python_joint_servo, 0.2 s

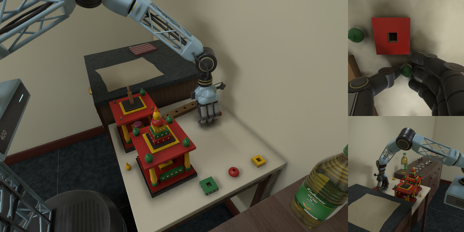R joints -24 67 -36 79 44 49 65, 848 29 784, 0 -3 -100, 0 -100 3, 20, tips 0 -21 175, 30 17 177, 0 21 178, -30 17 177. Torso joints 533. Base. Camera 504 -579 1364, 24 74 -63, 93 -36 -7
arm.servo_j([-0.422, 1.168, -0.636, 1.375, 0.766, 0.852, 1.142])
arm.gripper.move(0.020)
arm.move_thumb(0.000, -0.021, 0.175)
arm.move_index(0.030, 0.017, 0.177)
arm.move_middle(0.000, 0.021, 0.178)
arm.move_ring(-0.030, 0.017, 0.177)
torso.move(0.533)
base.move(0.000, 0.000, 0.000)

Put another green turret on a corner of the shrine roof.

arm.servo_j([-0.434, 1.160, -0.656, 1.382, 0.775, 0.866, 1.135])
arm.gripper.move(0.005)
arm.move_thumb(0.000, -0.017, 0.174)
arm.move_middle(0.000, 0.015, 0.176)
